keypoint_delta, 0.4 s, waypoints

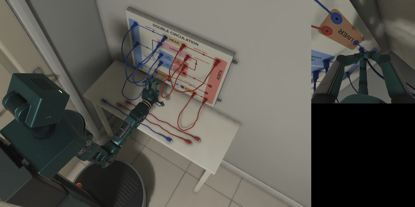R -47 1131 798, 2 15 99, -96 29 -2, 2, tips 0 -6 151, 9 5 152, -9 5 152. Base. Camera 1262, -2 87 50, 100 2 0

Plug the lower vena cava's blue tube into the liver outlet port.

R493506510525496495534494500t500503498i491495496m509495495 B500500500
